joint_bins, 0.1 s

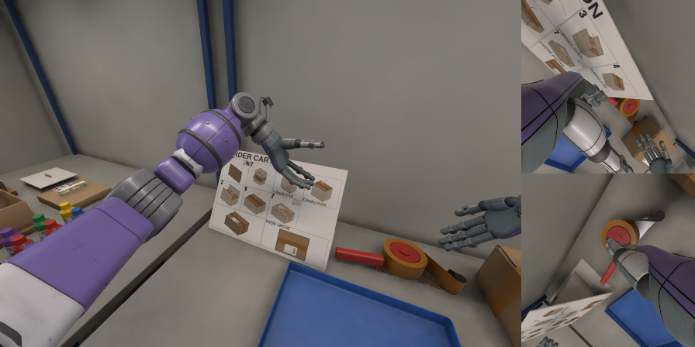R joints 99 33 -42 48 97 -89 93, 658 -175 261, 2 99 -13, 26 -13 -96, 30, tips 56 103 74, 27 143 97, 4 154 102, -17 145 98. L joints 100 29 -40 58 92 -89 107, 656 111 311, 4 -99 -13, -25 -14 96, 96, tips 16 11 123, 21 -106 124, 4 -106 125, -12 -107 121. Torso joints 433. Base. Head 25 27. Camera 169 38 525, 81 37 -46, 42 -91 0

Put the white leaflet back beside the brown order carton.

128 128 128 128 128 128 128 78 128 128 128 128 128 128 128 128 128 128 128 128 138 124 122 114 120 124 108 208 128 124 128 128 132 128 128 132 128 128 132 128 128 128 128 128 128 128
